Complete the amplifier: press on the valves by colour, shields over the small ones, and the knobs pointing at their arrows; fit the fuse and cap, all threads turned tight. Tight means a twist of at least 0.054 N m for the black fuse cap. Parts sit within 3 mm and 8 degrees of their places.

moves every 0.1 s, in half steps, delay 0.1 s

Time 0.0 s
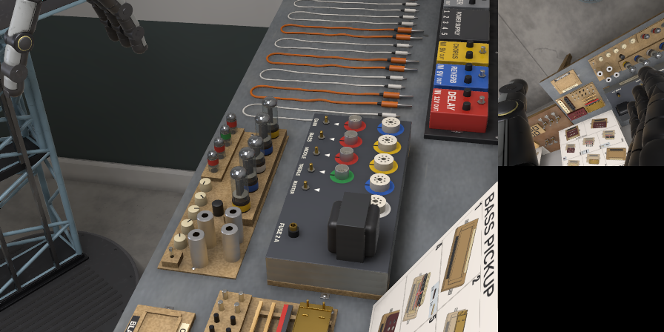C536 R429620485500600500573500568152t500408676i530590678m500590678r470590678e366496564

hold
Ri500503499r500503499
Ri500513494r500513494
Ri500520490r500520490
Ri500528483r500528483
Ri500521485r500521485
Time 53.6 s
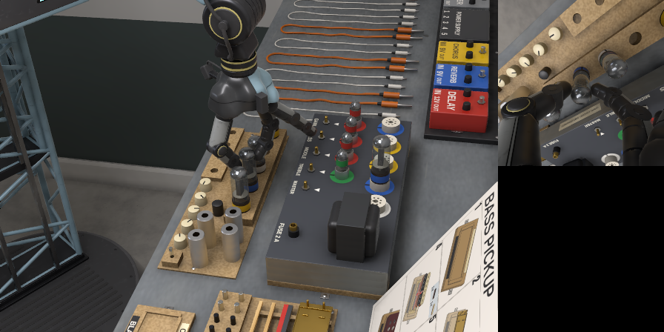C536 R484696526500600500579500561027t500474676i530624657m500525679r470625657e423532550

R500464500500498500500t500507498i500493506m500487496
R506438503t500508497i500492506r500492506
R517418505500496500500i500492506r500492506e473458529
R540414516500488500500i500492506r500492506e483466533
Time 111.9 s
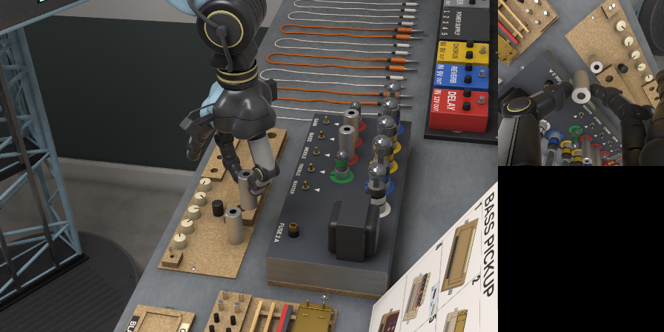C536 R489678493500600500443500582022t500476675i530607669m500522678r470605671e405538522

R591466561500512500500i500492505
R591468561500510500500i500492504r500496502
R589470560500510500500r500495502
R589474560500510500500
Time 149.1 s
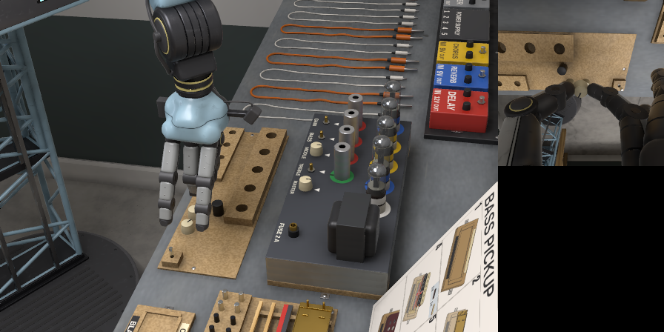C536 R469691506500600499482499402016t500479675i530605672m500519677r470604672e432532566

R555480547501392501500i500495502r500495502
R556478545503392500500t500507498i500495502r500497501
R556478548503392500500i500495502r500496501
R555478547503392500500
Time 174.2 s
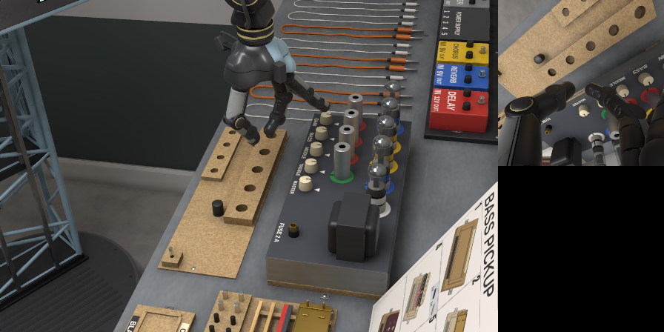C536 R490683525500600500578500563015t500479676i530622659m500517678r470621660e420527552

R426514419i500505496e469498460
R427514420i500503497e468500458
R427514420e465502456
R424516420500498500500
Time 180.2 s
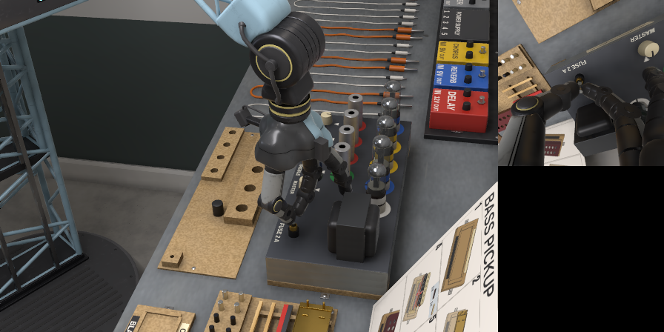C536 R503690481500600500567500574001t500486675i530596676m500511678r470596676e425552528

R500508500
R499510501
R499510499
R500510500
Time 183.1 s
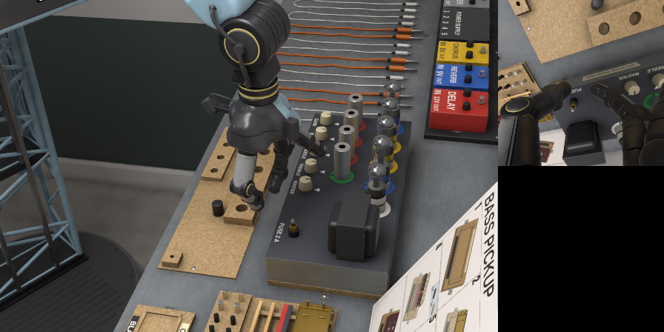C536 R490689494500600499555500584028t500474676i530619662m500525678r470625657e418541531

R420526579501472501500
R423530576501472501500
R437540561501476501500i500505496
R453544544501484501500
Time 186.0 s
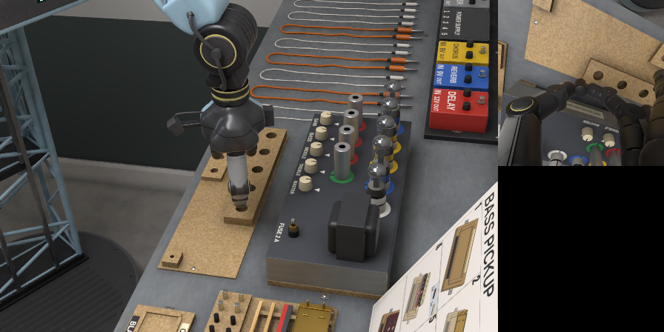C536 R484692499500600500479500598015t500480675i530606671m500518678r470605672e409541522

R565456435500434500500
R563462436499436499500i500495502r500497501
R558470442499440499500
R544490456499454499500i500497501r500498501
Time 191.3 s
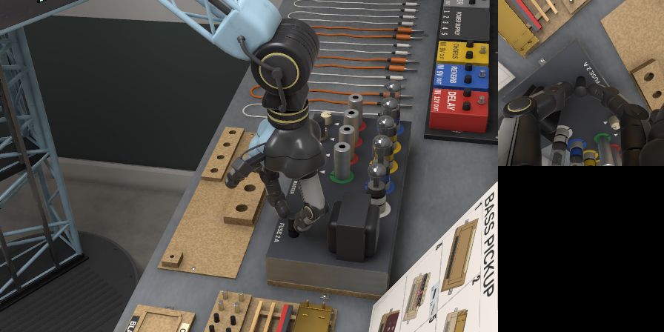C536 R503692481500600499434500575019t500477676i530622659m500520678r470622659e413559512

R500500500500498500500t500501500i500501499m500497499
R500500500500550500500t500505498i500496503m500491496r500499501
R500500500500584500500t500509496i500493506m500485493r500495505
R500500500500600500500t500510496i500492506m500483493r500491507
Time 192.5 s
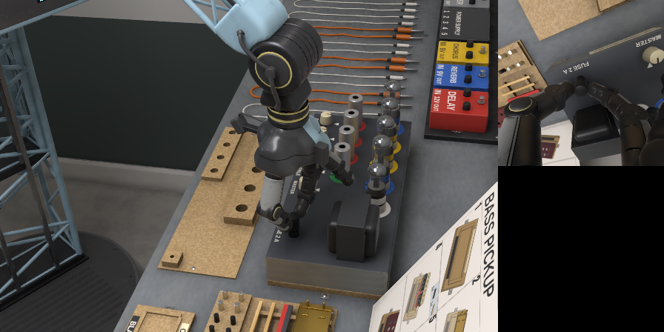C536 R503692481500600500565500576018t500478675i530616664m500520678r470616664e422553525

R500500500500442500500t500498500m500501500
R499500499500410500500t500497500m500502500
R499500499500400500500t500498500
R499500501500398500500t500499500
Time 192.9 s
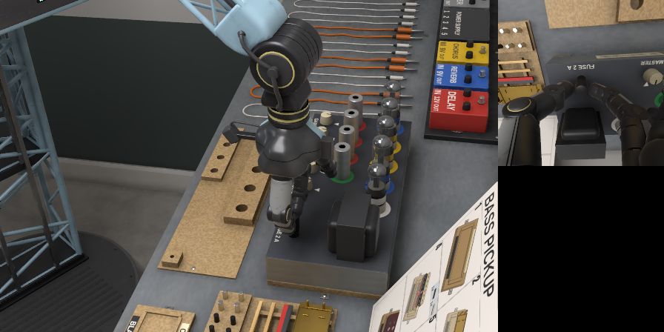C536 R503692481500600500518501598022t500476675i530616664m500521678r470616664e419555520

R500500500501400499500i500503497m500502500r500503497
R499500499501402499500i500509493m500499500r500509492
R500500500500402500500t500504500m500496500
R501500501500402500500i500505496r500506495
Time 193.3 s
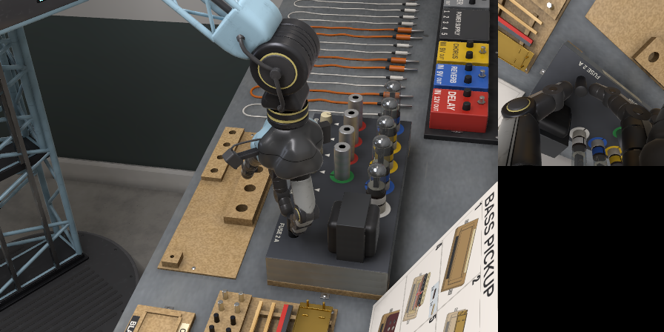C536 R503692481500600500457500590023t500476675i530623659m500522678r470621660e414557514

R501500501500428500500t500504500m500496500
R499502499500468500500t500501500m500499500
R499500501500520500500t500504499i500497502m500492497r500496503
R499500501500566500500t500508497i500493506m500486494r500493506
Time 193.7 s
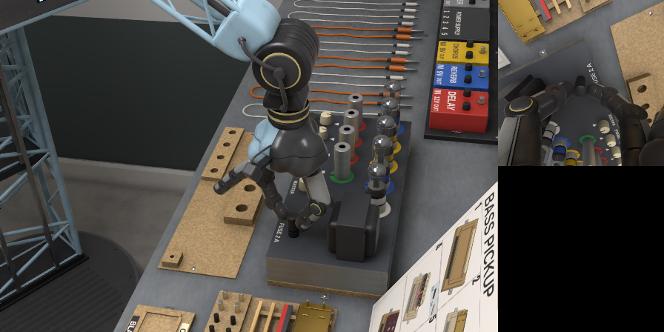C536 R503692481500600500425500566017t500478676i530624657m500519678r470625657e411560510

R500500500500594500500t500510496i500493506m500484493r500493506
R500500500500602500500t500511496i500492506m500484494r500492506
R500498500500600500500i500492506r500492506
R500498500500600500500i500492506r500492506
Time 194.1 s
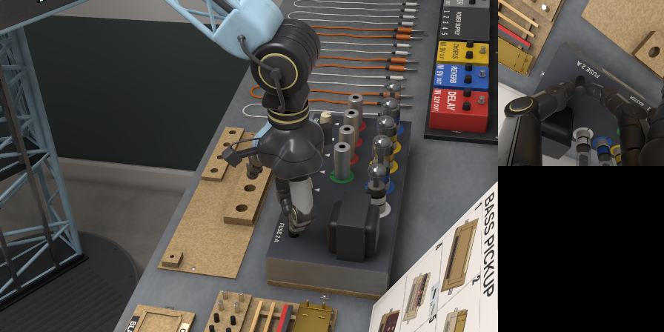C536 R503692481500600500480500598014t500479675i530615664m500517677r470616664e415557515

R500498500500600500500t500507498i500496503m500488496r500496503
R500498500500600500500t500502500i500502499m500496499r500502499e531484540
R499498499500594500500t500499500i500505496m500500499r500505496
R499498499499564501500m500500499
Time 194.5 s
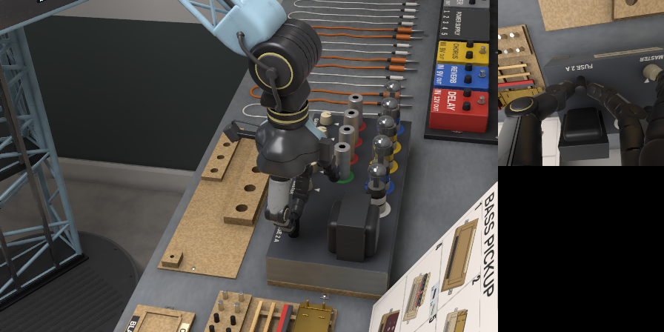C536 R503692481500600500549500587016t500479676i530613667m500518678r470613667e420554522

R499500499499524501500t500499499m500500499
R500500500500468500500t500499500m500500499
R500500500500424500500t500497500m500501500
R499500499500404500500m500502500
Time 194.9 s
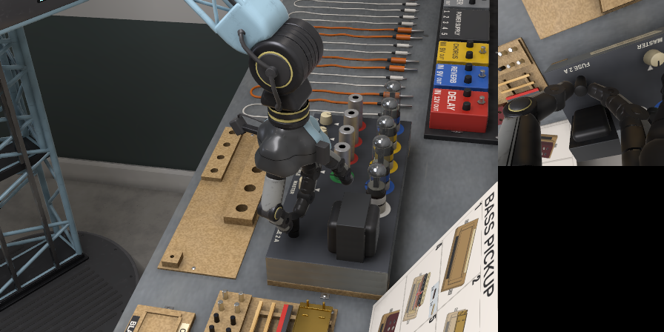C536 R503692481500600500553500585019t500478675i530615664m500520677r470615664e422553525

R499500499500400500500
R500500500500400500500t500500499
R500500500500400500500t500499500i500504497m500501500r500504497
R500500500500402500500t500502501i500509493m500499501r500509493
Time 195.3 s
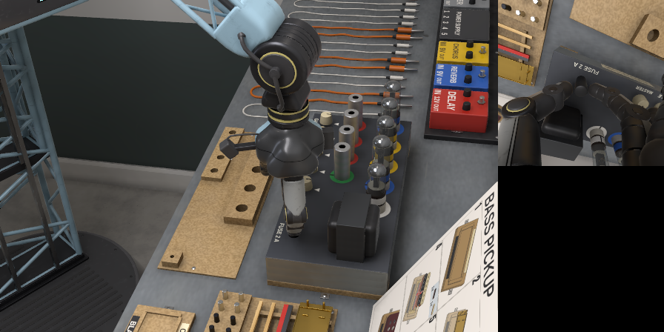C536 R503692481500600499484501599022t500476675i530616664m500521677r470616664e417556518

R500500500500402500500t500503501m500497501
R501500501501410499500m500496501
R500500500501442499500t500505500i500502498m500496500
R500502500500488500500t500504499i500500499m500494498r500499500
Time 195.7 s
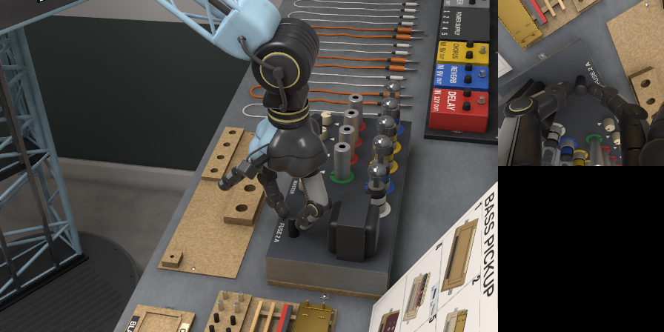C536 R503692481500600500425500566018t500478676i530624657m500519679r470625657e411560510

R500500503500540500500t500507497i500496503m500488495r500496504
R500500503500580500500t500511495i500493506m500482492r500493506
R499500501500598500500i500492506m500483493r500492506
R500498500500602500500t500512496i500492506r500492506
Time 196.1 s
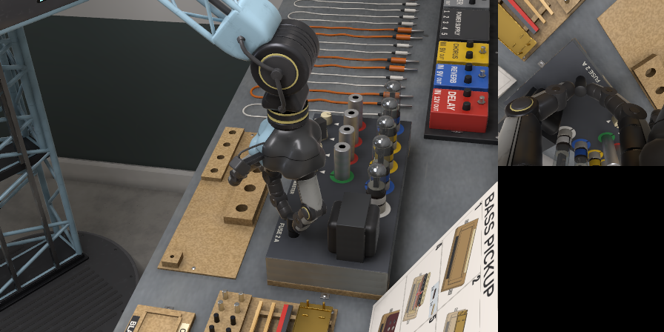C536 R503692481500600500461500592014t500480675i530618662m500517677r470618663e414557515

R500498500500600500500t500511496i500492506r500492506
R500498500500600500500i500492505r500492505
R500498500500600500500t500505498i500498501m500491497r500498501
R499498499500600500500t500499500i500504497m500499500r500504497
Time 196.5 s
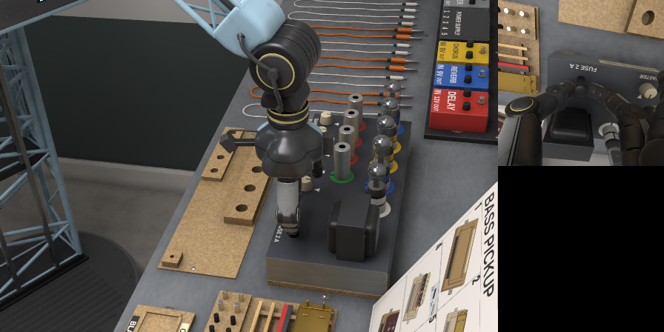C536 R503692481500600500532500595014t500480675i530609668m500517678r470609669e420554521

R499498499500584500500i500506496m500501500
R500498500500548500500t500499500
R499500499500502500500t500499500m500500499
R500500500500450500500m500500499
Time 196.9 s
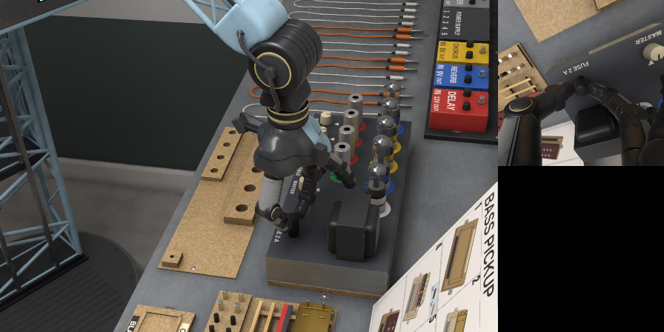C536 R503692481500600500565500576018t500478675i530614665m500520678r470614665e422553525

R500500500500414500500t500497500m500502500
R499500499500400500500m500502500
R499500499500400500500t500498500
R500498500500400500500i500504497m500502500r500504497
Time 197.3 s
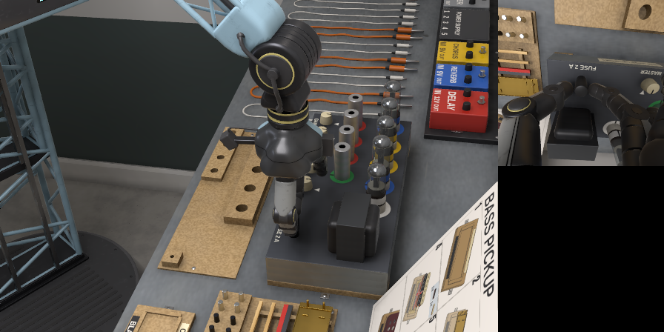C536 R503692481500600500513500599022t500476676i530615665m500521678r470614665e419555520

R500498500500400500500i500510492m500500501r500510492
R500500500500400500500t500504500m500496500
R499502501500402500500m500495500
R500500500500422500500t500504500m500495499
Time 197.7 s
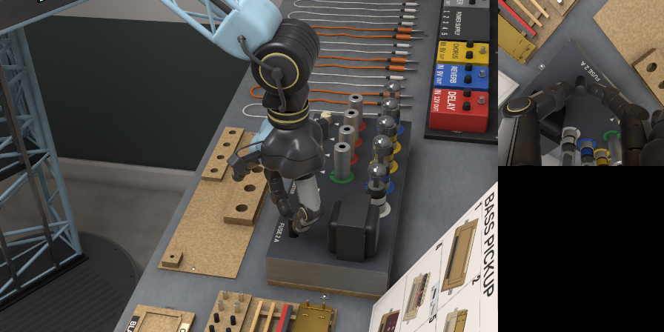C536 R503692481500600500437500578019t500477676i530624657m500519678r470624658e412559512

R500500500500460500500t500499500m500499500
R501500501500488500500t500504499i500498502m500493498r500498501
Rt500508497i500495505m500487495r500493506
Rt500511496i500493506m500483493r500492506
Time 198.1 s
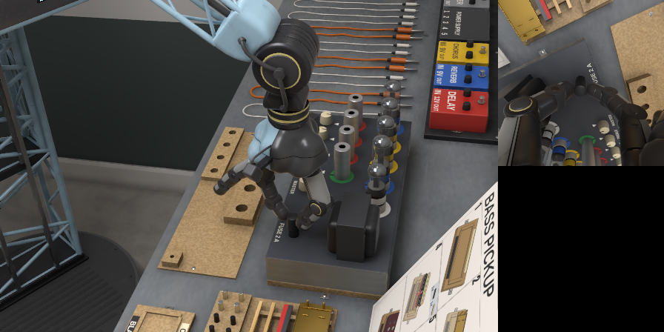C536 R503692481500600500424500565017t500478676i530624658m500518678r470623659e411560510

R500500500i500492506r500492506
Rt500511496i500492506m500483493r500492506
R500500500500522500500i500492506r500492505
R500500500500560500500i500492505r500492505
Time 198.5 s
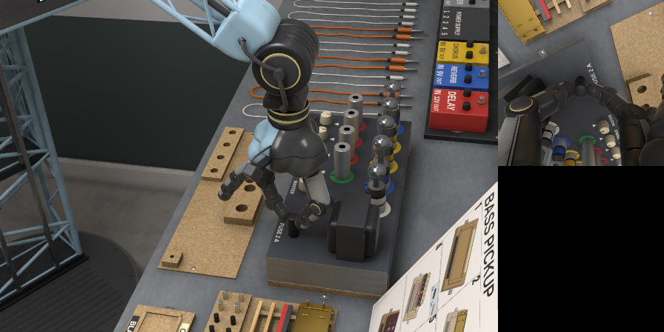C536 R503692481500600500427500569015t500479675i530613666m500517677r470611667e411560511

R500500500500588500500i500492505r500492505
R500500500500600500500i500492505r500492505
R500498500500600500500i500492505r500492505
R500498500500600500500i500492504r500491504
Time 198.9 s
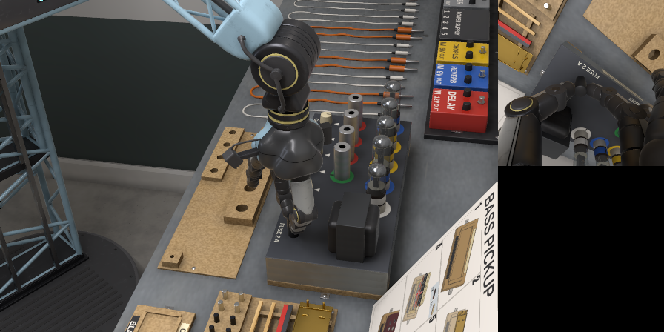C536 R503692481500600500486500599014t500480675i530603673m500517678r470602673e416557516

R500500500500600500500t500508497i500496502m500486495r500495502
R500500500500600500500t500503499i500502499m500495498r500501499
R499498499499598501500t500499500i500505497m500501500r500506497
R499498499499570501500
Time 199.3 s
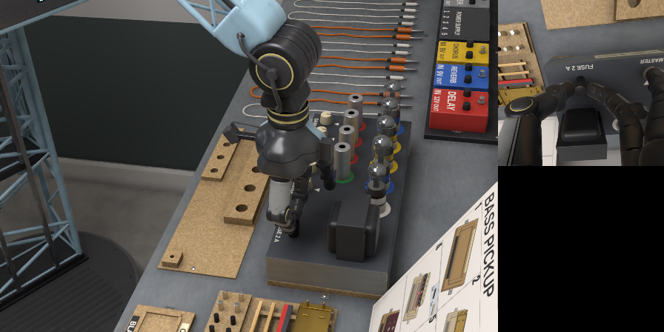C536 R503692481500600500554500584017t500479675i530601673m500519678r470599674e421554523

R500500500500532500500t500499500
R499500499500480500500t500499500m500500499
R499500499500432500500t500497500m500502500
R500500500500406500500m500502500
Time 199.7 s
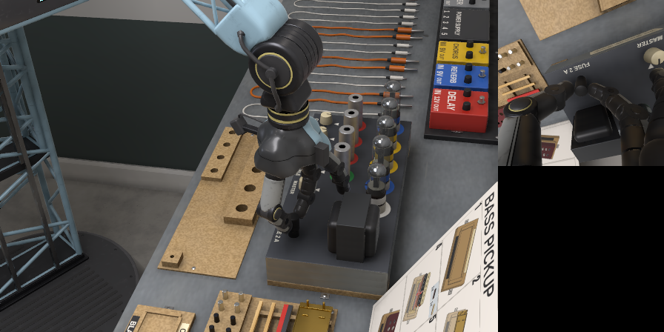C536 R503692481500600500556500583019t500478675i530603672m500520678r470602672e422554524

R500500500500400500500m500502500
R500500500500400500500i500504498m500502500r500504498
R500500500500400500500i500511493r500512493
R500500500500400500500t500501500i500520485m500498500r500522485
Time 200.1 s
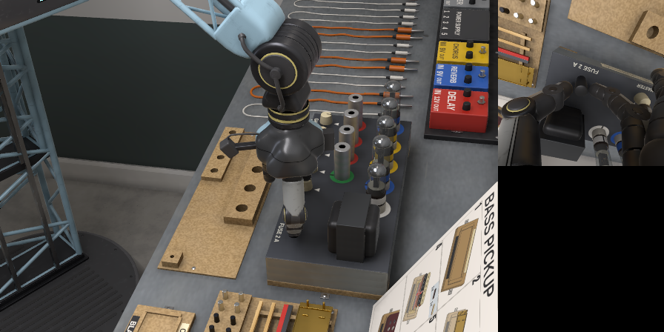C536 R503692481500600500479500598024t500475675i530608669m500522678r470607670e415557516

R500500500500402500500t500504500m500496500
R500500500501406499500m500496500
R499500501501436499500t500504500m500496500
R499502499500476500500t500499500i500502499m500499500
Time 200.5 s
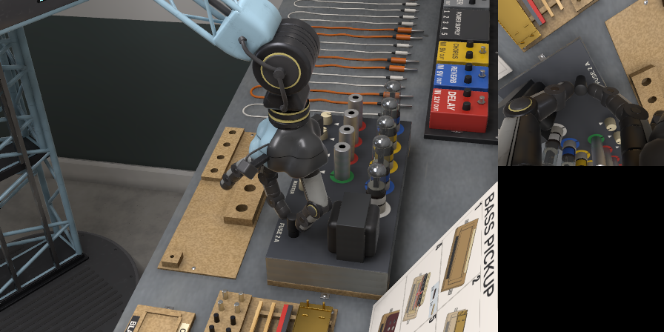C536 R503692481500600500428500569018t500478675i530623657m500519678r470624657e412560511

R501500501500530500500t500503499i500500501m500494498r500499501
R501500501500574500500t500508497i500496504m500488495r500495504
R500500500500596500500t500511496i500493506m500484493r500491507
R500500500500602500500i500493506r500492506
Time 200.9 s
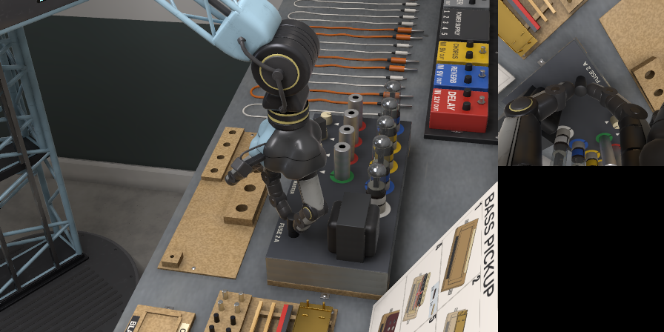C536 R503693481500600500458500591015t500479675i530621660m500517677r470619662e414558513

R500498500500600500500i500492506m500484494r500492506
R500498500500600500500t500510497i500492506r500492505
R500498500500600500500t500506498i500497502m500490497r500497502
R500498500499600501500t500501500i500504497m500498500r500503498
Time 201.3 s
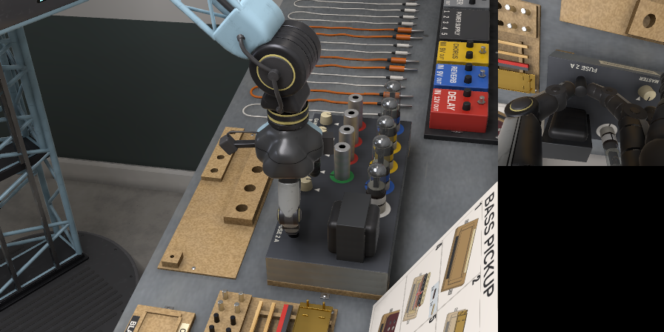C536 R503693481500600500528500596015t500480675i530613666m500518677r470610668e419555520

R499498499499590501500t500499500i500506496m500500499r500506496e529488539
R500498500500556500500m500500499
R500500500500512500500t500499499m500500499
R499500499500460500500t500499500m500501500
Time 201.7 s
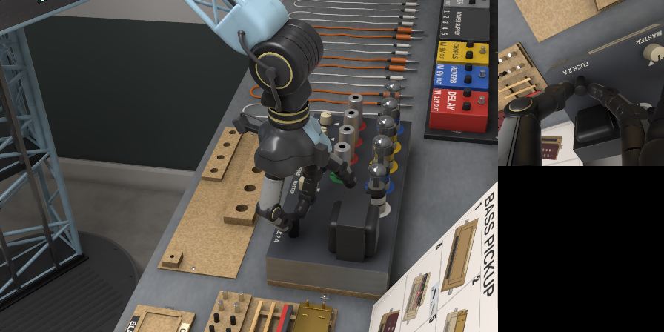C536 R503692481500600500565500576018t500478675i530619662m500519677r470615664e422553525

R499500499500420500500t500498500m500502500
R499500501500402500500t500498500
R499500501500398500500t500499500
R500500500500400500500t500499500i500502498m500501500r500504497
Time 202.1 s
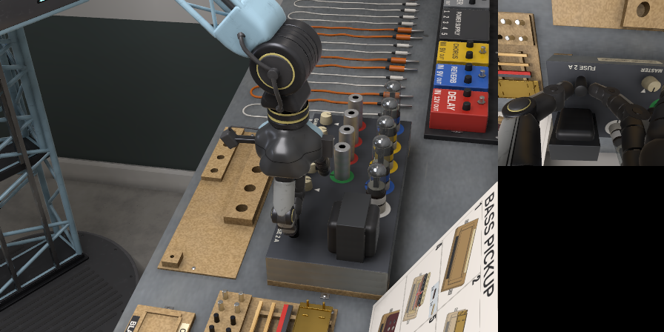C536 R503692481500600500516500599022t500476675i530619662m500521678r470616664e419555520

R500500500500400500500t500499500i500504497m500502500r500506495
R500500500500402500500t500502501i500505495m500498501r500508493
R500500500500402500500t500503501i500504496m500496501
R500500500501416499500t500504500
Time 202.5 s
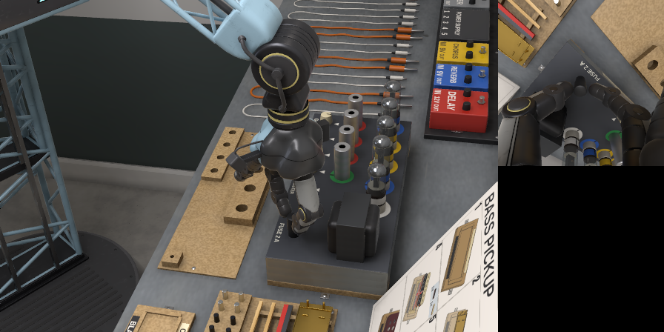C536 R503692481500600499448500585022t500477676i530621660m500522678r470623658e414558514

R500500500501450499500t500501500m500499500r500501499
R500502500500498500500t500504498i500503497m500494497r500499502
R500500500500550500500t500508497i500499500m500487495r500495504
R499500501500586500500t500511496i500496503m500483493r500493506
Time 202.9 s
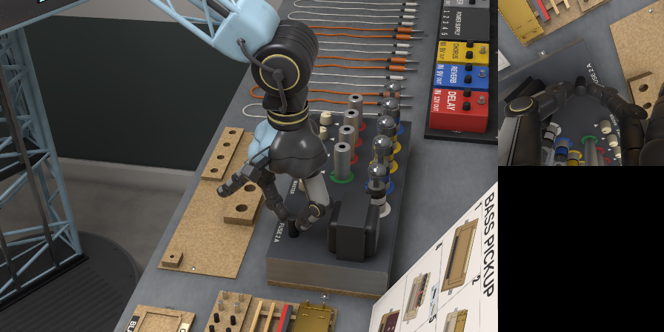C536 R503693481500600500429500570016t500479675i530620661m500518678r470624657e411560510

R499498501500600500500i500494504r500492506
R500498500500600500500t500511496i500495503r500492506
R500498500500600500500i500498502r500492506
R500498500500600500500t500510497i500502499m500486495r500493505
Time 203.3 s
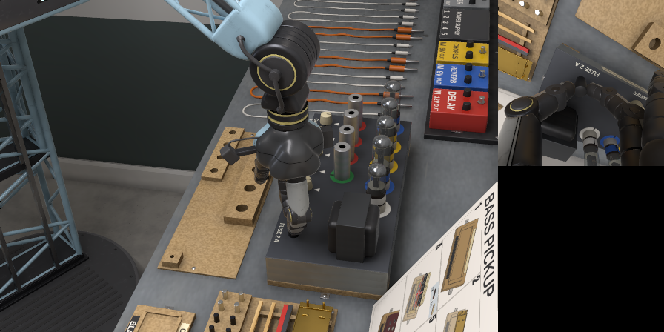C536 R503693481500600500491500600014t500480675i530607671m500517677r470614665e416557516

R500498500500600500500t500504499i500502499m500493498r500499500
R500498500500600500500t500499500m500499500r500505496
R500498500500578500500m500500499r500506496
R499500499501540501500t500499500m500500499
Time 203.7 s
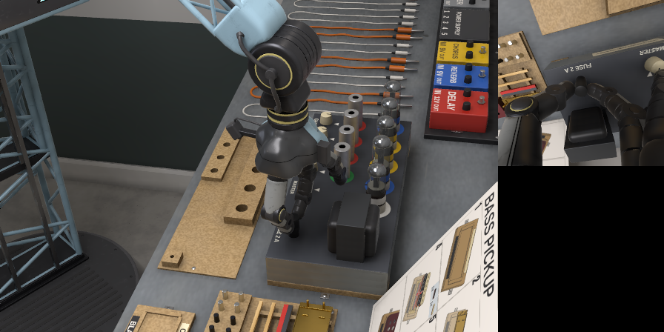C536 R503692481501600500558500582017t500479676i530608670m500519678r470613665e421554523

R499500499501490501500t500499500m500501500
R499500499500440500500t500498500m500501500
R500500500500410500500t500497500m500502500
R500500500500400500500
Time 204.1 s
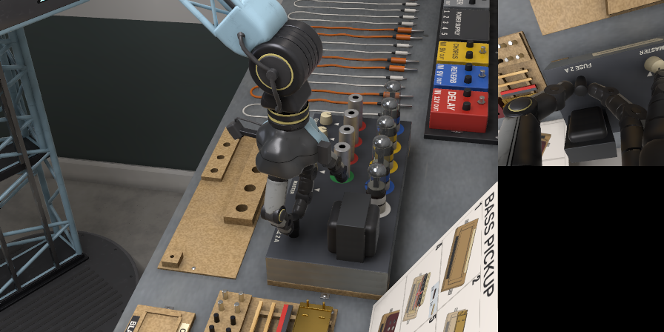C536 R503692481500600500535500594021t500476676i530608670m500521678r470616664e420555521

R500500500500400500500t500499500i500501499
R499500501500400500500t500499500i500509494m500502500r500504497
R499500501500400500500t500501500i500516487m500499500r500509493
R500500500500402500500t500505500m500495500
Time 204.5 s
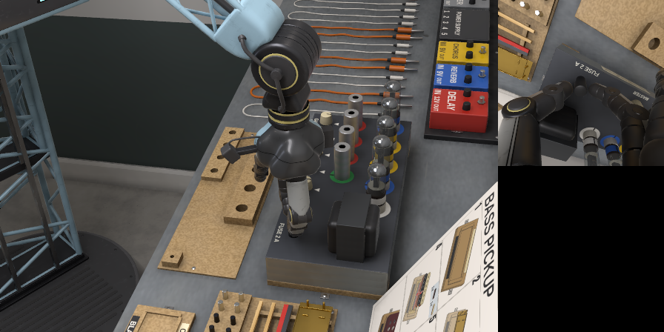C536 R503692481500600500473500596024t500475676i530613667m500522678r470618662e416557516

R501500499501402499500m500495500
R500500500501428499500t500505500m500496500
Rt500502499m500496498r500499500
R500500503500522500500t500506498i500495505m500490496r500496503
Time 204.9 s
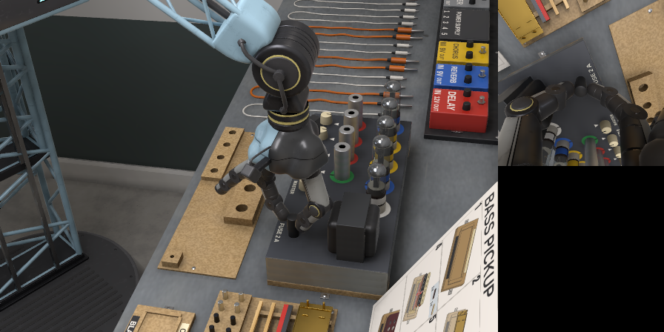C536 R503692481500600500424500565017t500479676i530624657m500519678r470624657e411561510

R500500503500566500500t500510496i500493506m500484493r500493506
R500500500500592500500i500493506m500484494r500492506
R500500500500600500500t500511496i500492506m500484494r500492506
R500498500500602500500i500492506r500492506
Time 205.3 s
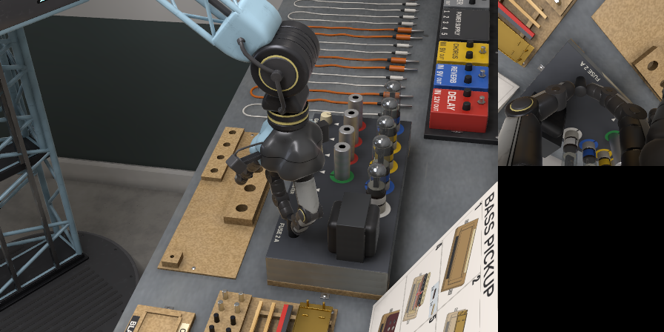C536 R503693481500600500462500593014t500479675i530618663m500517677r470617663e413559513

R500498500499600501500i500492506r500492505
R500498500499600501500t500507498i500496503m500488496r500495503
R500498500500600500500t500502499i500502498m500496499r500502498
R499498499500596500500t500499500i500505496m500501500r500506496
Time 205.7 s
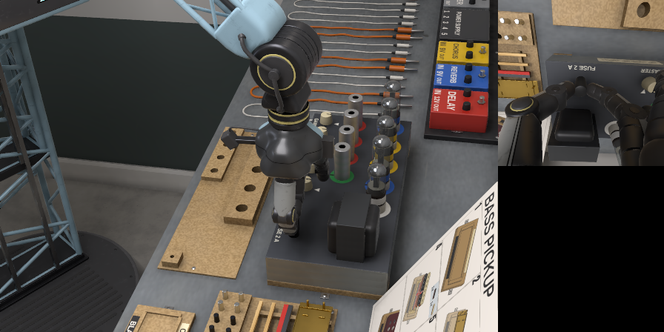C536 R503693481500600500542500591015t500479676i530610668m500518678r470609668e420555522

R499500499500564500500
R500500500500522500500t500499500m500500499
R499500499500468500500t500499500
R499500499500426500500t500497500m500502500
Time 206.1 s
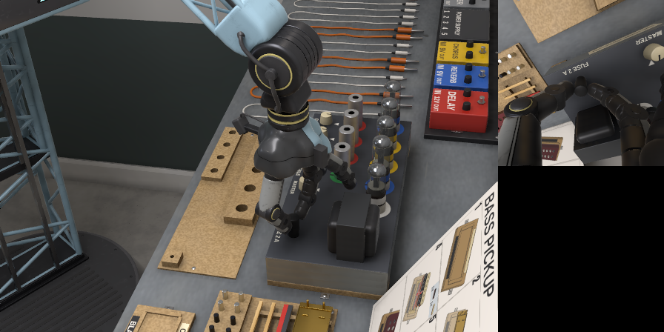C536 R503693481500600500564500577018t500478676i530615665m500520678r470614665e422554524

R499500499500404500500t500497500m500502500
R500500500500400500500t500498500m500502500
R500498500500400500500i500503498r500503498
R500500500500400500500i500506496m500502500r500506496
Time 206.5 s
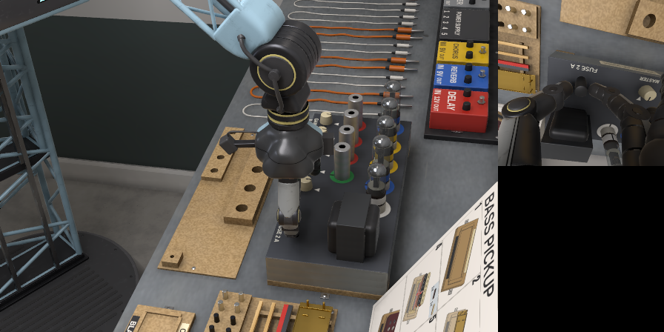C536 R503693481500600500502500600023t500475676i530615665m500522678r470614665e417556518

R500500500500400500500t500503500i500509492m500498500r500510492e479514472
R501500501500400500500t500505500m500496500
R501500501500410500500
R499502501501444499500t500504500m500496500
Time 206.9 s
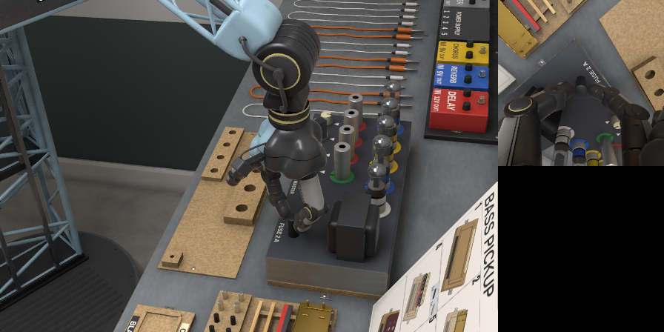C536 R503692481500600499436500577019t500478676i530623658m500520678r470624657e413559512

Rt500503499i500500501m500496499r500499501
R499500501500498500500t500506497i500497503m500490496r500494505
Rt500511495i500493506m500484493r500493506
Ri500493506r500492506
